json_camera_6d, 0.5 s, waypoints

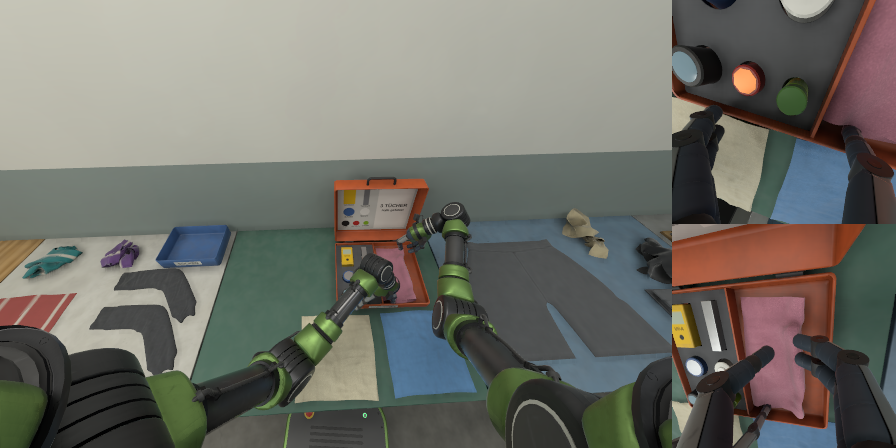R 284 97 909, -19 57 80, 98 8 18, 21, tips 0 -19 146, 12 18 147, -12 19 147. L 145 293 830, -19 72 67, 97 2 26, 126, tips 0 76 145, 12 -74 146, -12 -74 146. Base. Camera 852, 0 -67 -75
{"right": {"position": [0.284, 0.097, 0.909], "rotation": [-0.037, -0.820, 0.572, 0.980, 0.082, 0.180], "gripper": 0.021, "thumb": [0.000, -0.019, 0.146], "index": [0.012, 0.018, 0.147], "middle": [-0.012, 0.019, 0.147]}, "left": {"position": [0.145, 0.293, 0.830], "rotation": [-0.177, -0.693, 0.699, 0.966, 0.015, 0.259], "gripper": 0.126, "thumb": [0.000, 0.076, 0.145], "index": [0.012, -0.074, 0.146], "middle": [-0.012, -0.074, 0.146]}, "base": [0.000, 0.000, 0.000]}

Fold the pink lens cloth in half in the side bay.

{"right": {"position": [0.284, 0.096, 0.909], "rotation": [-0.037, -0.819, 0.572, 0.980, 0.081, 0.180], "gripper": 0.021, "thumb": [0.000, -0.019, 0.145], "index": [0.012, 0.019, 0.147], "middle": [-0.012, 0.019, 0.147]}, "left": {"position": [0.140, 0.295, 0.831], "rotation": [-0.179, -0.692, 0.699, 0.962, 0.027, 0.272], "gripper": 0.116, "thumb": [0.000, 0.069, 0.148], "index": [0.012, -0.074, 0.146], "middle": [-0.012, -0.074, 0.146]}, "base": [0.000, 0.000, 0.000]}
